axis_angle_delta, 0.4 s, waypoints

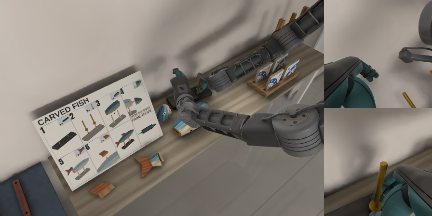R 534 -187 840, 41 -8 -91, -21 -98 -1, 17, tips 14 30 124, 24 62 125, 6 62 124, -10 41 58. L 628 -48 977, 25 -66 -70, -24 66 -71, 96, tips 15 12 123, 24 -106 124, 6 -106 125, -10 -40 66. Base. Camera 588 732 1716, 9 -66 -75, -99 -14 0

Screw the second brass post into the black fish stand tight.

right position: 0.2 -0.2 0.0; rotation: -0.02 0.00 1.00 27.9; gripper: 2.9; thumb: 0.0 -0.6 0.0; index: 0.0 0.7 0.0; middle: 0.0 0.7 0.0; ring: 0.0 -0.1 0.3
left position: -0.1 -0.1 0.0; thumb: 0.0 0.0 0.0; index: 0.0 0.0 0.0; middle: 0.0 0.0 0.0; ring: 0.0 0.0 0.0
base: 0.0 0.0 0.0
